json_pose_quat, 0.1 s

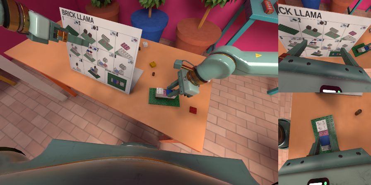R 431 -121 68, 1 42 -91, 100 -1 1, 31. L 519 273 251, 61 -35 -71, -50 -86 0, 110. Base. Camera 204 6 454, 47 4 -88, 9 -100 0
{"right": {"position": [0.431, -0.121, 0.068], "rotation": [0.150, -0.694, -0.686, -0.156], "gripper": 0.031}, "left": {"position": [0.519, 0.273, 0.251], "rotation": [0.098, 0.893, -0.242, 0.367], "gripper": 0.110}, "base": [0.000, 0.000, 0.000]}

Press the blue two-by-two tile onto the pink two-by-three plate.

{"right": {"position": [0.430, -0.121, 0.062], "rotation": [0.150, -0.695, -0.687, -0.154], "gripper": 0.000}, "left": {"position": [0.520, 0.273, 0.251]}}
